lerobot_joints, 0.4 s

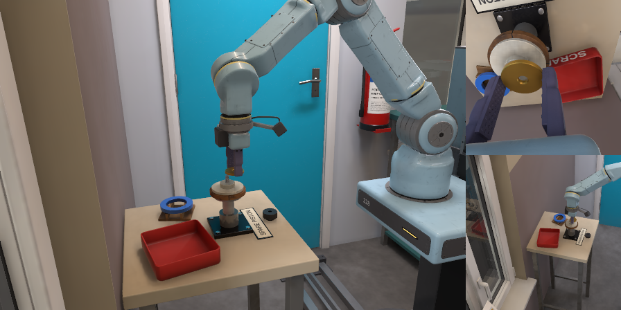R joints 6 33 21 93 -32 66 -3, 589 74 155, 1 0 -100, -7 100 0, 40. Torso joints 512. Camera 774 805 442, -22 -92 -32, -97 25 -4
{"j1.pos": 6.3, "j2.pos": 32.9, "j3.pos": 21.1, "j4.pos": 93.1, "j5.pos": -31.6, "j6.pos": 65.9, "j7.pos": -2.7, "grip.pos": 56, "t1.pos": 511.7}

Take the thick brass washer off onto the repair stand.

{"j1.pos": -0.1, "j2.pos": 32.5, "j3.pos": 20.6, "j4.pos": 104.7, "j5.pos": -29.4, "j6.pos": 52.9, "j7.pos": 10.6, "grip.pos": 43, "t1.pos": 511.7}
